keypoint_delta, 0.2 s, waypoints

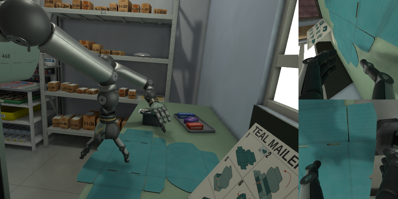R -136 391 642, 0 100 -1, -100 0 10, 126, tips 0 -80 141, 23 88 138, 0 88 137, -23 88 138. L 103 342 903, 35 47 -81, 8 84 53, 60, tips 0 40 145, 23 -37 147, 0 -37 147, -23 -37 147. Base. Camera 1218, 2 23 97, 100 -7 0

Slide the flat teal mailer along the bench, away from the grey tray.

R536508497498501500498499500t500491495i500499500m500500500r500500500 L500501500501503503500495498i500500500m500500500r500500500 B500500500
